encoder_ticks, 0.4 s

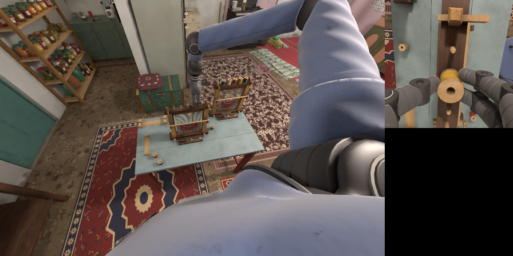R joints 107 47 -119 109 -71 5 -18, 723 -311 396, 0 0 -100, -98 21 0, 23, tips 0 -24 176, 15 22 178, -15 21 178. Torso joints 909. Base. Head -23 53. Camera 125 -37 995, 54 -23 -81, -40 -92 0
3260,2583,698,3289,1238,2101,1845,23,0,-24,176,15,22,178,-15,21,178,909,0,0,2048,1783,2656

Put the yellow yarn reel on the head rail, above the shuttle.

3253,2582,697,3289,1242,2095,1846,8,0,-19,175,15,19,177,-15,18,177,909,0,0,2048,1784,2656
